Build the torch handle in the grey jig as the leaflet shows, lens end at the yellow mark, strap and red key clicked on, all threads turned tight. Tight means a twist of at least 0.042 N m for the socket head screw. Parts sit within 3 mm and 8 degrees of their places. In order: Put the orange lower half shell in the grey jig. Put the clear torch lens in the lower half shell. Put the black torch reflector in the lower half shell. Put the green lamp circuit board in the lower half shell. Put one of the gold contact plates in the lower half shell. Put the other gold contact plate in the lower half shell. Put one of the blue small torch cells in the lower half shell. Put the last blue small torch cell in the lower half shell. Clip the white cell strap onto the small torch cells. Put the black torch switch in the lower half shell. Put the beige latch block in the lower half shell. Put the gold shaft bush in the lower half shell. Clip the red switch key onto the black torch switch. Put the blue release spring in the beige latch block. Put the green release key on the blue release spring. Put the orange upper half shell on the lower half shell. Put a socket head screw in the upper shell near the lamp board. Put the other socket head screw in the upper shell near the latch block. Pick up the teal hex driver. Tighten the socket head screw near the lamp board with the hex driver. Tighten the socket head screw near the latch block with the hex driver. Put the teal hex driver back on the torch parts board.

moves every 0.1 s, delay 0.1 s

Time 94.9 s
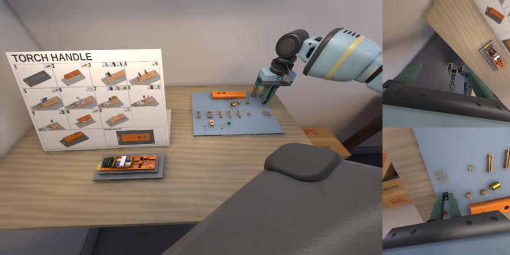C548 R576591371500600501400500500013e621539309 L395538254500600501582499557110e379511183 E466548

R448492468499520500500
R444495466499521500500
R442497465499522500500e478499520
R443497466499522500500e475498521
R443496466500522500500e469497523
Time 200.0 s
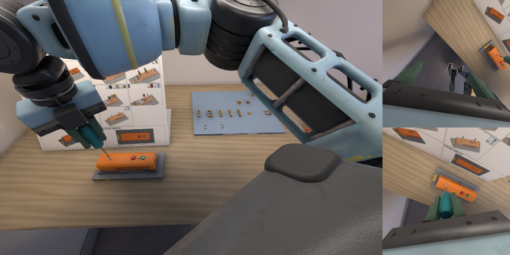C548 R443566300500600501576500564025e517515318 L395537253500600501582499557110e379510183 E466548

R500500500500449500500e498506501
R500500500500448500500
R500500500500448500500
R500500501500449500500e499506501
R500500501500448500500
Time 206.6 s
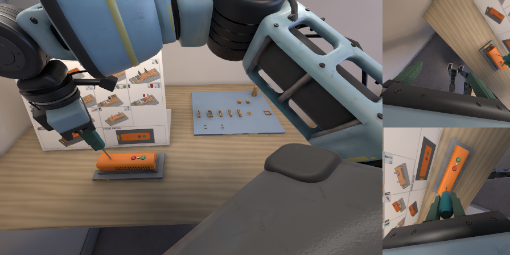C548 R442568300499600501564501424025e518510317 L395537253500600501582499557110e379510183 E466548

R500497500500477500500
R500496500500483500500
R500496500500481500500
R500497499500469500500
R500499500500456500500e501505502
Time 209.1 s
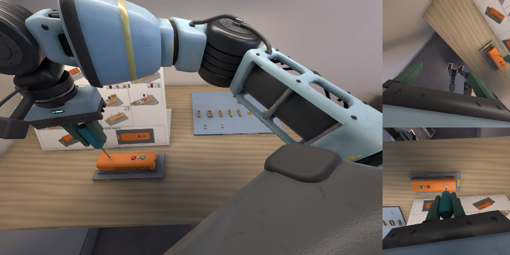C548 R442567300500600501405501468025e515525320 L395537253500600501582499557110e379510183 E466548

R500500499500448500500
R500500500500449500500
R500500500500448500500e499502500
R500500500500451500500
R500500500500470500500
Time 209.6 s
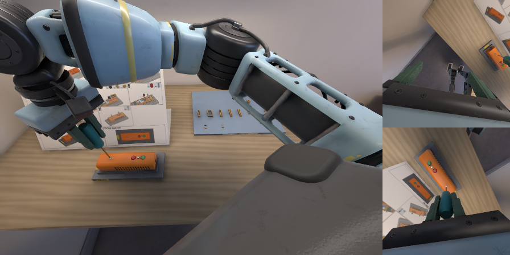C548 R442567300500600501475501403025e515527320 L395537253500600501582499557110e379510183 E466548

hold
hold
R500499500500500500500
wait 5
R500501500
hold
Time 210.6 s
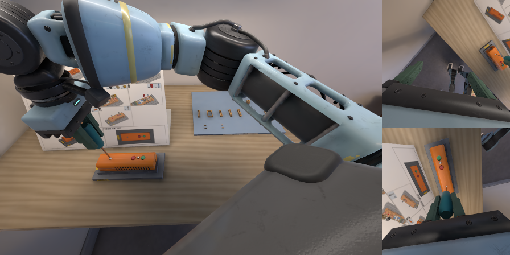C548 R442567300500600501502501400025e515527320 L395537253500600501582499557110e379510183 E466548

R500503500
R500504500
R500503500
hold
hold
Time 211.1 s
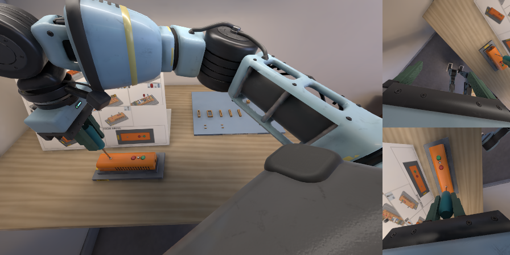C548 R442568300500600501502501400025e515528320 L395537253500600501582499557110e379510183 E466548

R500500501500511500500
R500500501500525500500
R500500501500538500500e501495500
R500500500500546500500
R501500500501550500500
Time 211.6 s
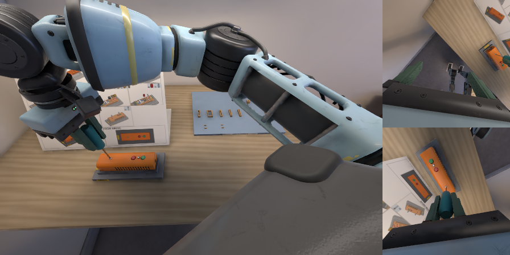C548 R442568300500600501467501405025e515527320 L395537253500600501582499557110e379510183 E466548

R501500500501551500500e501497500
R500500500500552500500
R500500500500552500500e500494499
R500500500500552500500
R501500500500551500500
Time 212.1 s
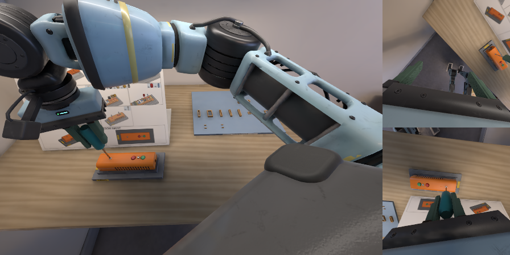C548 R442568300500600501403500474025e516525320 L395537253500600501582499557110e379510183 E466548

R500500500500551500500e502495500
R500500500500551500500
R500500500500552500500
R500500499500551500500e499495498
R500500499500551500500
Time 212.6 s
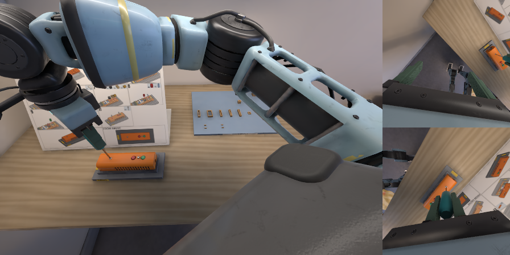C548 R443568300500600501425499566025e516524320 L395537253500600501582499557110e379510183 E466548

R500500500499552500500
R500500500499552500500e500495499
R500500500500552500500
R499500500500551500500e500492498
R499500500500551500500
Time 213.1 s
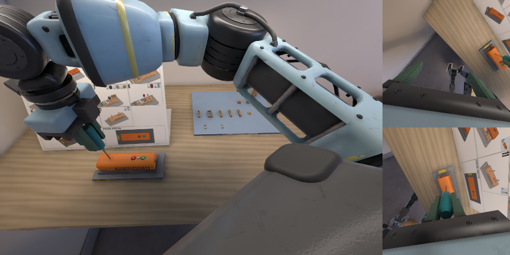C548 R442568300500600501514499599025e516521319 L395537253500600501582499557110e379510183 E466548

R500500500500552500500
R500500500500552500500e502494499
R500500501500551500500
R500500500500551500500
R500500500500551500500e502491498
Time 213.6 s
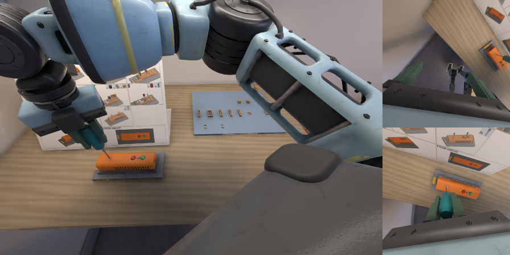C548 R442568300500600501590500543025e517517319 L395537253500600501582499557110e379510183 E466548

R500500501500552500500
R500500501500551500500
R500500501500552500500e501490497
R501500501501552500500
R501500500501545500500
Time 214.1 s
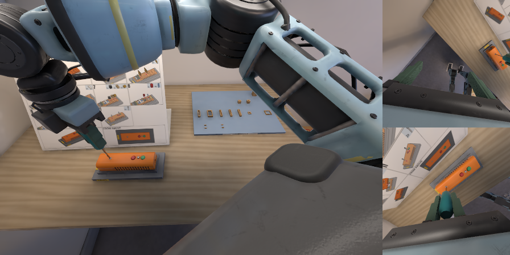C548 R442568300500600500585500448025e517513317 L395537253500600501582499557110e379510183 E466548

R500500500500511500500
R500499501500477500500
R500498500500470500500
R500498500500477500500
R500497500501482500500e499498499
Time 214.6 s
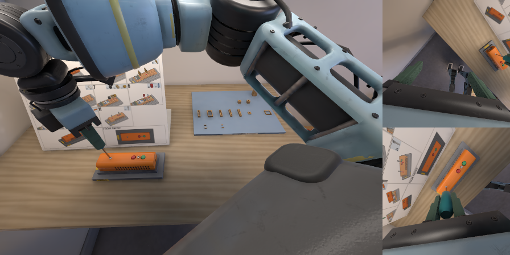C548 R442568300499600500581501441025e517513318 L395537253500600501582499557110e379510183 E466548

R500496500501482500500
R500497499500469500500
R500499499499456500500
R500500500500450500500e500506502
R500500500500449500500
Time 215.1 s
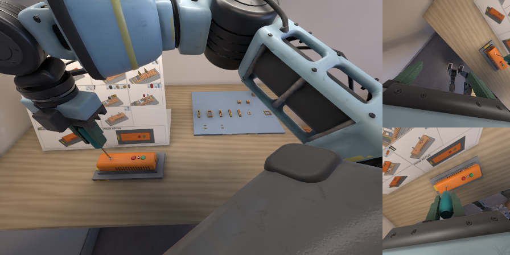C548 R442567300499600500600501492025e517515318 L395537253500600501582499557110e379511183 E466548

R500500499500449500500
R500500500500449500500e499505501
R500500500500448500500
R500500500500448500500
R501501500500448500500e499505501
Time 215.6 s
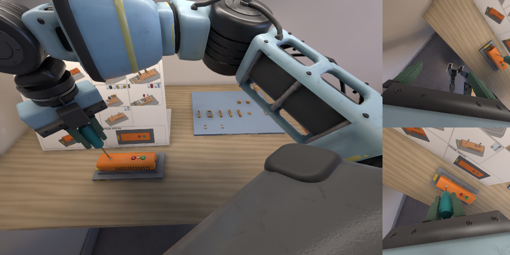C548 R442567300499600500562500578025e517519319 L395537253500600501582499557110e379510183 E466548

R500500500500449500500
R500499500500448500500
R500500500500448500500e498504500
R500500501501449500500
R500501501501449500500
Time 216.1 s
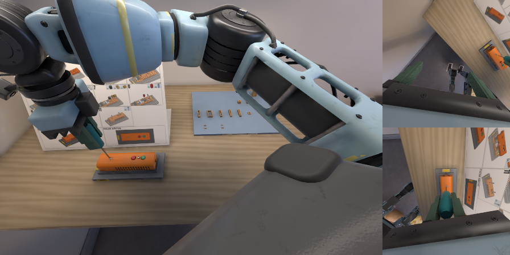C548 R443567300500600500478500598025e516522320 L395537253500600501582499557110e379510183 E466548

R500501500500449500500
R500500500500448500500e498502500
R500500500500449500500
R500499500500448500500
R500500500500448500500e499502500
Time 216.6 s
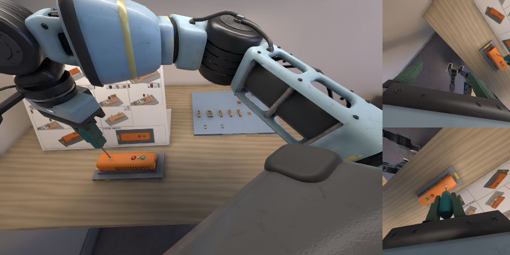C548 R443567300500600501404500526025e516524320 L395537253500600501582499557110e379510183 E466548

R499500500500449500500
R500500500500448500500
R500500500500448500500e501504501
R500500500500449500500
R500500500500449500500e499502500
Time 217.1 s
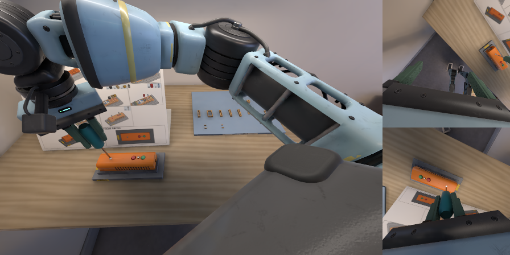C548 R442567300500600501420501441025e515526320 L395537253500600501582499557110e379511183 E466548

R499500500500449500500
R500500500500452501500
R500501500500471501500e501500501
R500500500500490500500
hold
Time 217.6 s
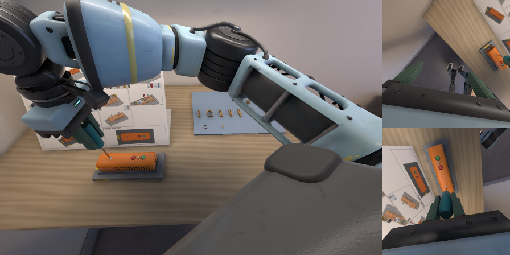C548 R442567300499600501500501400025e515528320 L395537253500600501582499557110e379510183 E466548

hold
hold
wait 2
R500502500
R500505500
hold
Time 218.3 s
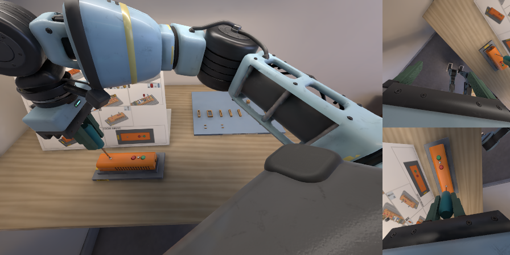C548 R442568300499600501502501400025e515528320 L395537253500600501582499557110e379510183 E466548

hold
hold
R500500500500511500500
R500500501500525500500
R500500501500538500500
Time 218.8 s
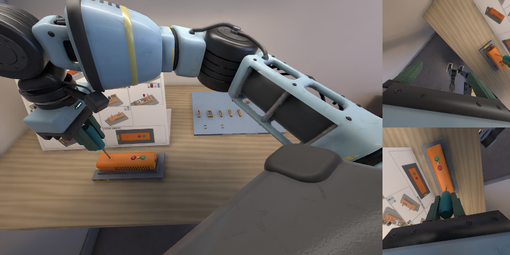C548 R442568300500600501490501401025e515528320 L395537253500600501582499557110e379510183 E466548

R501500500500547500500e501495500
R501500500500550500500
R501500500500551500500
R500500500500551499500
R500500500500551499500e500496499
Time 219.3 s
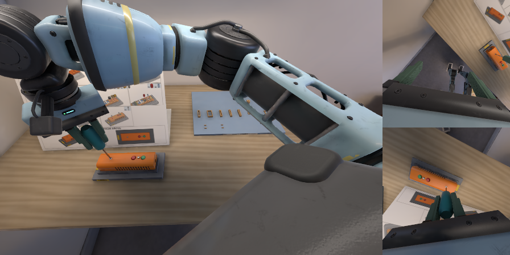C548 R443568300499600501415500447025e516527320 L395537253500600501582499557110e379510183 E466548

R500500500500552500500
R501500500500551500500e501495500
R500500500500552500500
R500500499500551499500
R500500499500551499500e501494499
